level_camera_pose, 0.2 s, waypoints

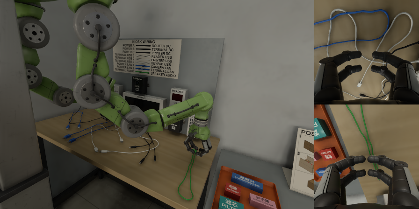R 213 413 640, 3 100 4, -78 0 63, 3, tips 19 -9 131, 18 10 130, -18 9 131, -18 -9 130. L -296 420 999, 3 100 -3, 73 0 68, 21, tips 18 19 131, 18 -18 131, -18 -18 130, -18 18 130. Base. Camera 1336, 2 28 96, 100 -6 0
R553603410503600504422500563003t500500500i500500500m500500500r500500500 L426605500503600497573500568021t500500500i500500500m500500500r500500500 B500500500

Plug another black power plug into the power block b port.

L436605495502600496594500535021
